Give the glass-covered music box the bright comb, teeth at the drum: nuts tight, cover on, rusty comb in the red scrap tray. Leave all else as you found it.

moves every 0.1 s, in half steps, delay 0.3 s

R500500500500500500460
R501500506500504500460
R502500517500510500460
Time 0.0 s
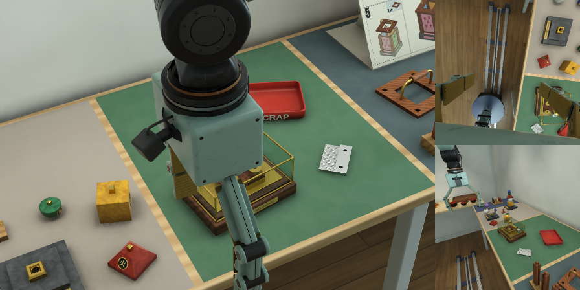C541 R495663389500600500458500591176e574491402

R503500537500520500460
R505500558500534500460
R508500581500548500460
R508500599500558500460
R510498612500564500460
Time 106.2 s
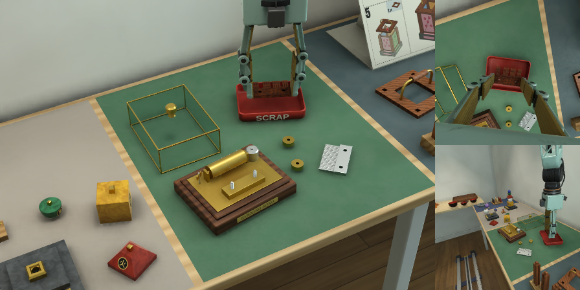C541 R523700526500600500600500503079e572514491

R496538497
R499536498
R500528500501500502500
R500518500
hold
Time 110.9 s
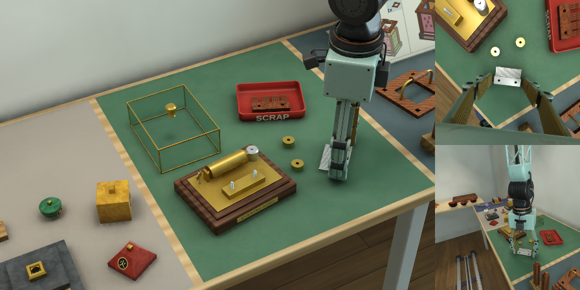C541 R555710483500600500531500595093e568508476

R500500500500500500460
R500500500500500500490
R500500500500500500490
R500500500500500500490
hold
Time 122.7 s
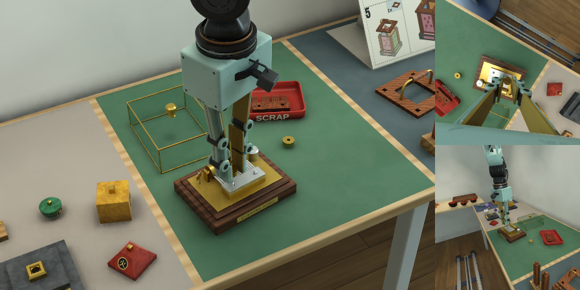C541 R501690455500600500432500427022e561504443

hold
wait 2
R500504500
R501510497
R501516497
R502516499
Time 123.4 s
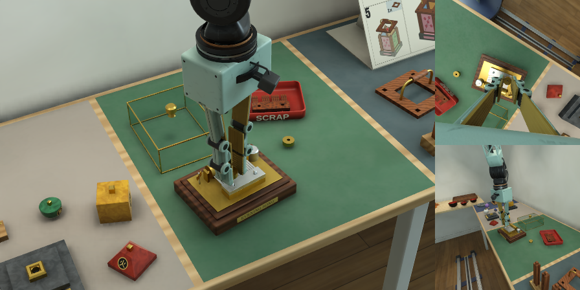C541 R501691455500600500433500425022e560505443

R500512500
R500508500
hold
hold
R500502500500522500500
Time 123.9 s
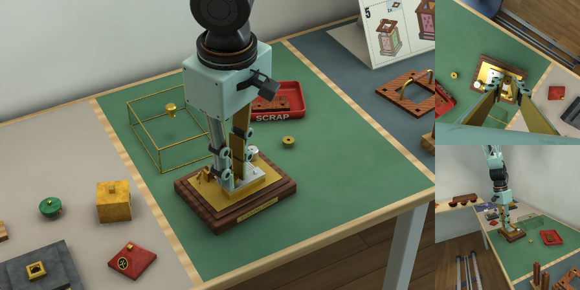C541 R501694455500600500433500425022e558507443

R500502500500546500500
R500502500500564500500
R500502500500576500500
R500502500500582500500
R500502500500584500500
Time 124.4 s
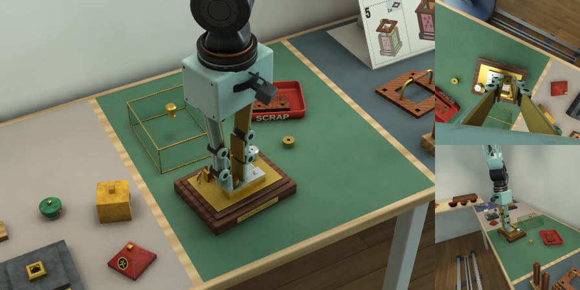C541 R501695455500600500422500437022e558507443

R500502500500584500500
R500502500500584500500
R500502500500584500500
R500502500500584500500
R500502500500584500500
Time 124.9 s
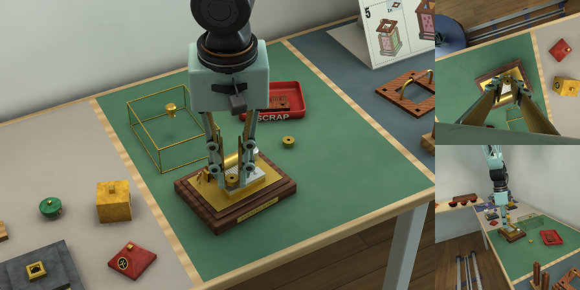C541 R501695455500600500400500505022e558507443

R500502500500584500500
R500502500500584500500
R500502500500584500500
R500502500500584500500
R500502500500584500500
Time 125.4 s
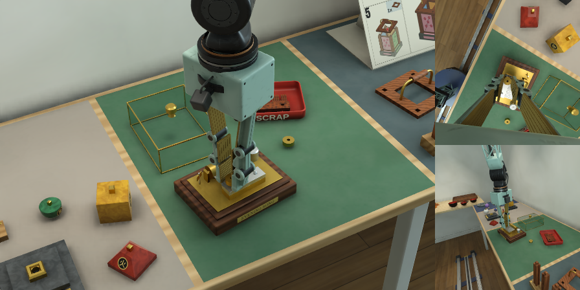C541 R501695455500600500432500573022e558507443

R500502500500584500500
R500502500500582500500
R500502500500582500500
R500502500500582500500
R498502501500584500500
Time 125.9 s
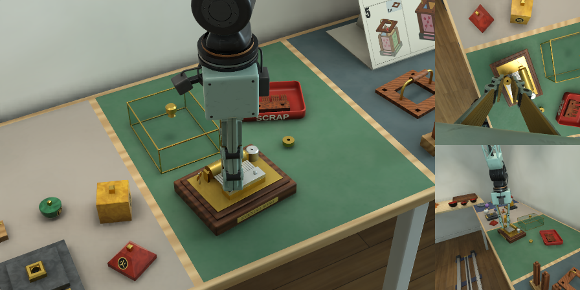C541 R501695454500600500502500600022e558507443

R498500501500584500500
R500500500500584500500
R500500500500584500500
R500500500500582500500
R500500500500582500500
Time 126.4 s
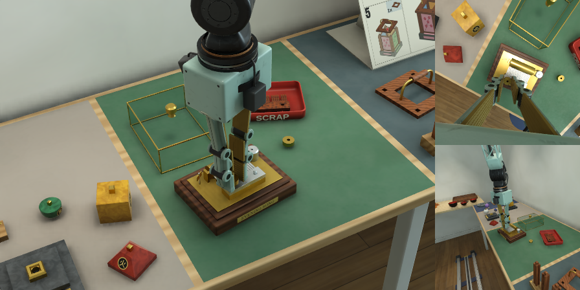C541 R501695454500600500570500571022e558507443

R500500500500584500500
R500500500500584500500
R500500500498582501500
R500500500500582500500
R500500500500582500500
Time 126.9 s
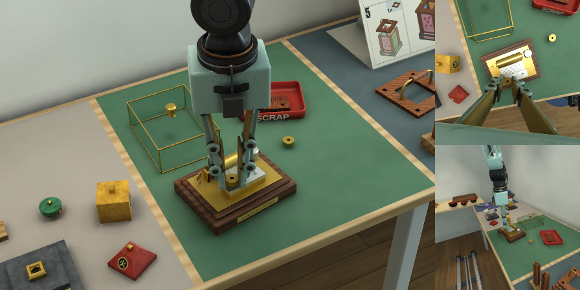C541 R501695454500600500600500503022e558507443

R500500500500582500500
R500500500500582500500
R500500500500580500500
R500500500500564500500
R500500500500546500510
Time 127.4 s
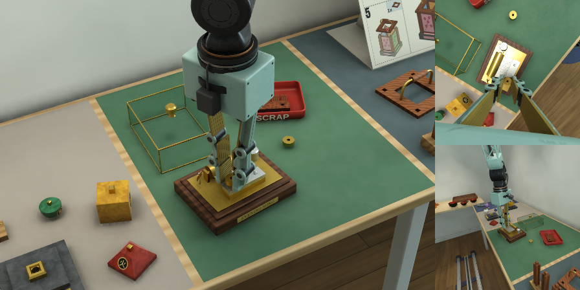C541 R501695454500600500574500433022e558507443

R500500500500524500500
R500500500500508500500
hold
R500500500500496500500
R500500500500478500500
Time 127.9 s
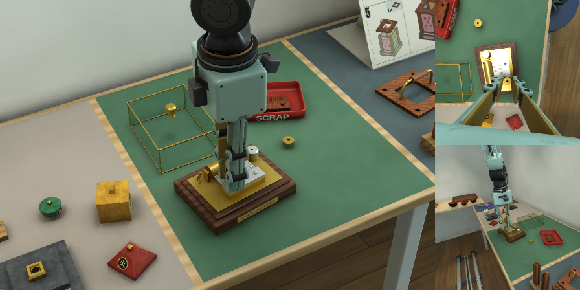C541 R501695454500600500532500405031e558507443

R500500500500456500500
R500500500500436500500
R500500500500422500500
R500500500500418500500
R500500500500418500500
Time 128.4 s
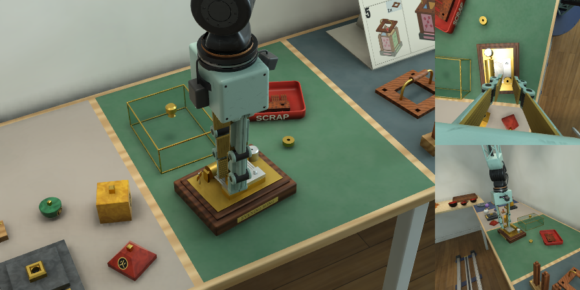C541 R501695454500600500546500411032e558507443

R500500500500418500500
R500500500500416500500
R500500500500416500500
R500500500500418500500
R500500500500418500500
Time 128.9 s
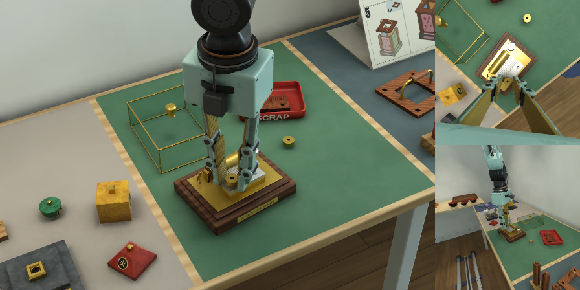C541 R501695454500600500594500465032e558507443

R500500500500418500500
R500500500500418500500
R500498500500418500500
R500498500500416500500
R500500500500416500500
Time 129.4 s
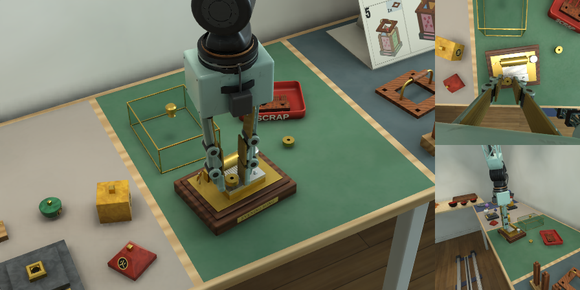C541 R501695454500600500592500540032e558507443

R500500500500418500500
R500500500500418500500
R500500500500418500500
R500500500500418500500
R500500500500418500500
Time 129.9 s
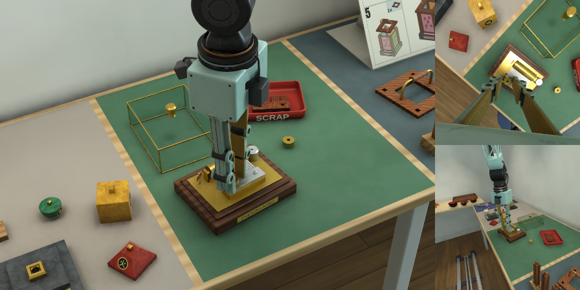C541 R501695454500600500538500592032e558507443

R500500500500416500500
R500500500500416500500
R500500500500418500500
R500498500501418502500
R500500500501418502500
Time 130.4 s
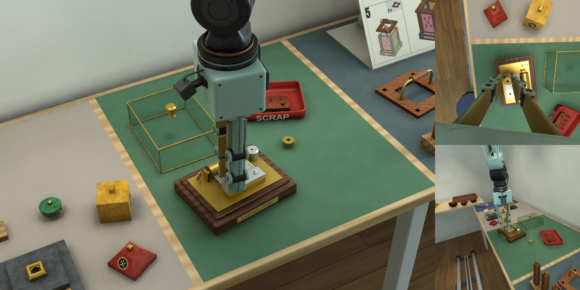C541 R501695454500600500464500593032e558507443

R500500500500416500500
R500500500500416500500
R500500500500418500500
R500500500500418500500
R500500500500418500500
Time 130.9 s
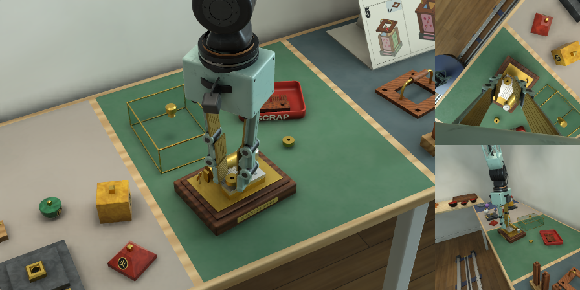C541 R501694454500600500409500542032e558507443

R500500500500418500500
R500498500500418500500
R500500500500420500500
R500500500500436500500
R500500500500456500500
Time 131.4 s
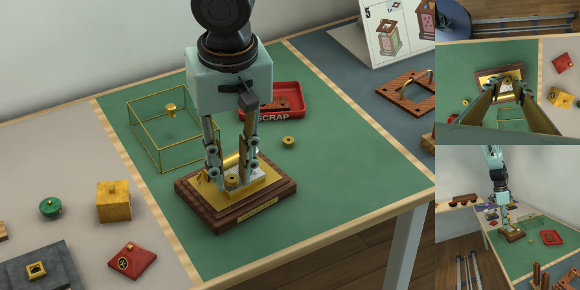C541 R501694454500600500405500468032e558507443

R500500500500478500500
R500500500500492500500
hold
hold
R500500500500502500468
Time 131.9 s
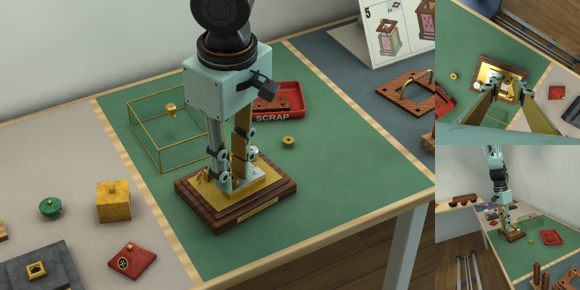C541 R501694454500600500433500426032e558507443

hold
hold
hold
hold
hold
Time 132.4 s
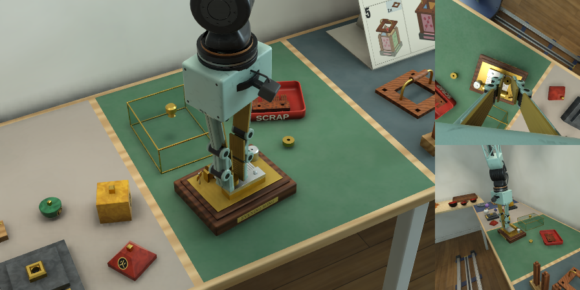C541 R501694454500600500433500426023e558507443

R500500500500504500500
R500500500500522500500
R500500500500544500500
R500500500500564500500
R500500500500576500500
R500500500500580500500
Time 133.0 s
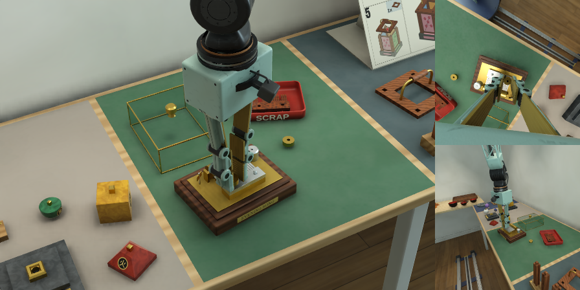C541 R501694454500600500428500430022e558507443

R500500500500582500500
R500500500500584500500
R500500500500584500500
R500500500500582500500
R500500500500582500500
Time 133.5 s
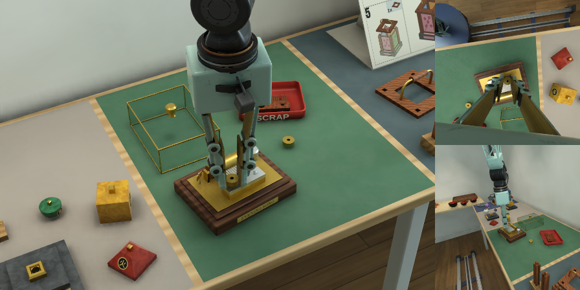C541 R501694454500600500400500490022e558507443

R500500500500582500500
R500500500500582500500
R500500500500582500500
R500500500500584500500
R500500500500584500500
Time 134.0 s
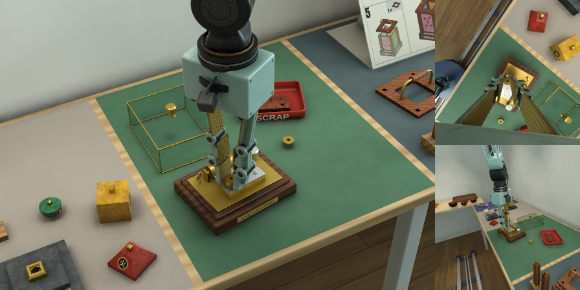C541 R501694454500600500422500562022e558507443

R500500500500582500500
R500500500500582500500
R500500500500584500500
R500500500500584500500
R500500500500582500500
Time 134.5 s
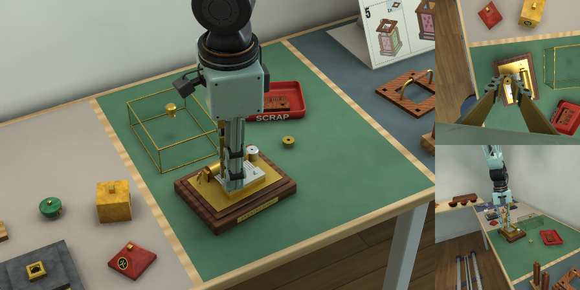C541 R501695454500600500487500599022e558507443

R500500500500582500500
R500500500500582500500
R500500500500584500500
R500498500500584500500
R500498500500584500500
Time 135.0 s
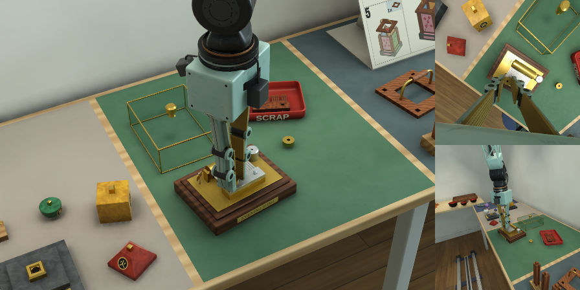C541 R501695454500600500559500581022e558507443

R500498500500582500500
R500498500500582500500
R500498500500582500500
R500498500498582501500
R500498500498584501500
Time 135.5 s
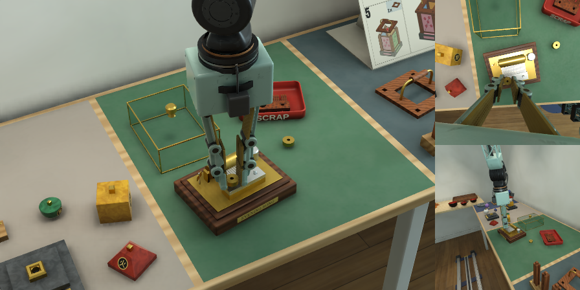C541 R501695454500600500599500517022e558507443

R500498500500584500500
R500498500502582499500
R500498500500582500500
R500498500498580501500
R500498500500564500500
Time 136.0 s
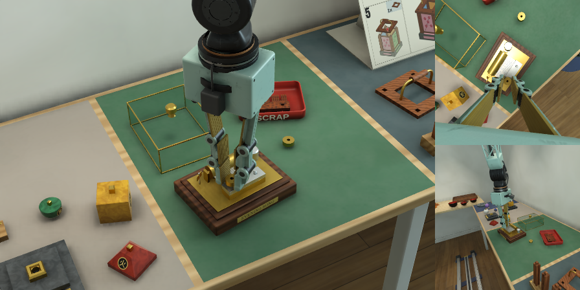C541 R501695454500600500583500444022e558507443

R500498500500544500510
R500498500500524500500
hold
hold
R500502500500496500500
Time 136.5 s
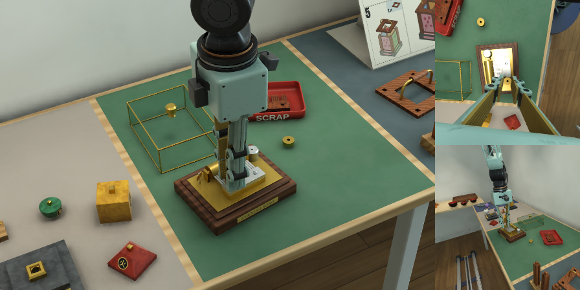C541 R501695454500600500535500406023e558507443

R500500500500478500500
R500500500500456500500
R500500500500438500500
R500500500500426500500
R500500500500422500500
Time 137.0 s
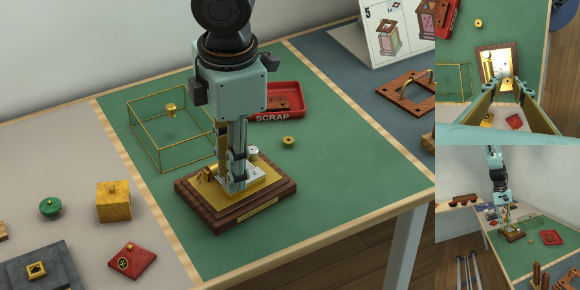C541 R501694454500600500537500407032e558507443

R500500500500422500500
R500502500500422500500
R500502500500420500500
R500500500500420500500
R500500500500420500500
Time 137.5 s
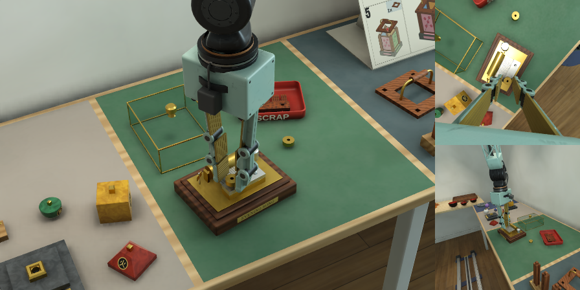C541 R501694454500600500586500448032e558507443

R500500500500422500500
R500500500500422500500
R500500500500422500500
R500500500500422500500
R500500500500420500500
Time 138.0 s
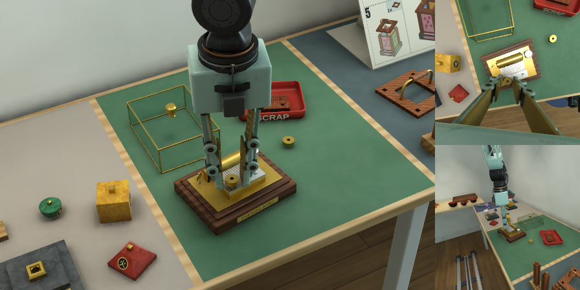C541 R501695454500600500598500519032e558507443

R500500500500420500500
R500500500500422500500
R500500500502422499500
R500500500502420499500
R500500500500420500500
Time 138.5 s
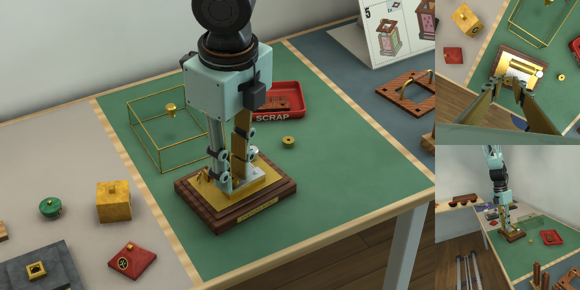C541 R501695454500600500561500580032e558507443

R501500502500422500500
R500500500500422500500
R499500498500420500500
R500500500500420500500
R500500500500422500500
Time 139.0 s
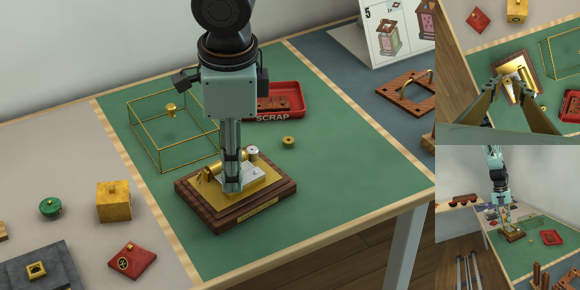C541 R501695455500600500492500600032e558507443

R500500500500422500500
R500502500500420500500
R500500500500420500500
R500500500500422500500
R500500500500422500500
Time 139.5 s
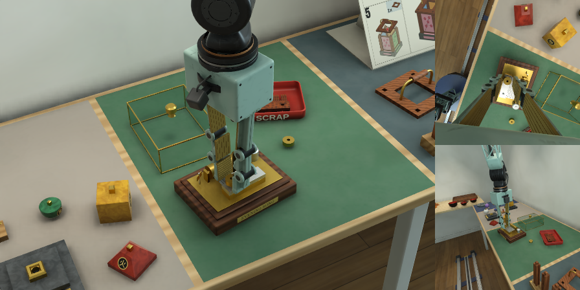C541 R501695454500600500428500569032e558507443

R500500500500422500500
R500500500500420500500
R500500500500420500500
R500500500500422500500
R500500500500422500500
